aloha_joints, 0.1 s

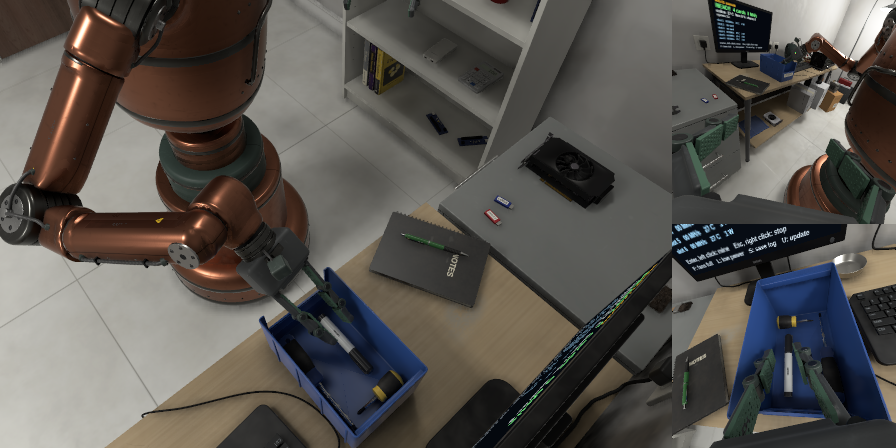R joints -26 42 43 122 -136 67 24, 401 -626 94, 63 -35 -69, -54 -84 -7, 34. L joints 24 46 -7 125 112 -78 131, 452 92 197, -15 -91 -39, -98 18 -4, 138. Torso joints 336. Camera 428 -931 857, -4 55 -84, 100 7 0
[0.417, 0.801, -0.122, 2.174, 1.954, -1.366, 2.290, 1.00, -0.452, 0.724, 0.749, 2.134, -2.381, 1.170, 0.412, 0.25, 0.336]

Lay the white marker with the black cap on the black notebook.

[0.417, 0.801, -0.123, 2.173, 1.955, -1.367, 2.290, 1.00, -0.444, 0.716, 0.729, 2.122, -2.400, 1.156, 0.410, 0.25, 0.336]
